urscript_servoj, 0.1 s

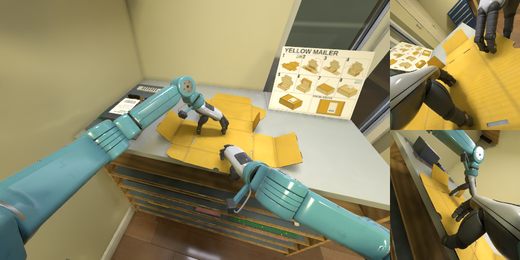R joints 54 29 -67 129 10 -78 51, 463 -15 897, 31 12 -94, 81 48 33, 49, tips 16 13 124, 21 77 125, 4 77 125. L joints 74 16 -50 63 76 -74 -42, 614 65 896, 2 -2 -100, -27 96 -2, 87, tips 15 5 124, 21 -98 126, 4 -97 125. Torso joints 255. Base. Head 14 43. Camera 167 21 1315, 71 18 -68, 25 -97 0
servoj([0.9344, 0.5068, -1.1683, 2.2541, 0.1698, -1.3543, 0.8818]) # right
rq_move(125) # right
set_thumb([0.016, 0.013, 0.124]) # right
set_index([0.021, 0.077, 0.125]) # right
set_middle([0.004, 0.077, 0.125]) # right
servoj([1.2839, 0.2771, -0.8643, 1.0911, 1.3305, -1.2994, -0.7350]) # left
rq_move(23) # left
set_thumb([0.015, 0.005, 0.124]) # left
set_index([0.021, -0.098, 0.126]) # left
set_middle([0.004, -0.097, 0.125]) # left
set_torso([0.255])
set_base([0.000, 0.000, 0.0000])
set_head([0.2514, 0.7484])

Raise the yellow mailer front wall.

servoj([1.0080, 0.4739, -1.1044, 2.2254, 0.3086, -1.4473, 0.9086]) # right
rq_move(175) # right
set_thumb([0.016, 0.031, 0.122]) # right
set_index([0.021, 0.068, 0.124]) # right
set_middle([0.004, 0.073, 0.124]) # right
servoj([1.2716, 0.2679, -0.8704, 1.0597, 1.3311, -1.2925, -0.7577]) # left
rq_move(55) # left
set_thumb([0.014, -0.001, 0.126]) # left
set_index([0.021, -0.097, 0.125]) # left
set_middle([0.004, -0.104, 0.126]) # left
set_torso([0.254])
set_base([0.000, 0.000, -0.0001])
